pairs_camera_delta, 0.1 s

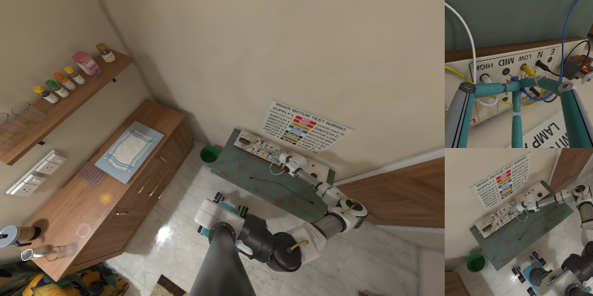R 397 48 1228, -34 -17 93, -42 -85 -31, 0, tips 0 -3 195, 8 1 198, -9 1 198. Base. Camera 1992, -1 -42 -91

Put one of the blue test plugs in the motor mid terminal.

position x=+1 y=+3 z=+6 rotation rx=+4.0 ry=-0.1 rz=+0.0 grip=+18 thumb thumb_x=+0 thumb_y=+11 thumb_z=-4 index index_x=-25 index_y=-11 index_z=-11 middle middle_x=+25 middle_y=-10 middle_z=-11 | base forward=+0 left=+0 turn_left=+0.0
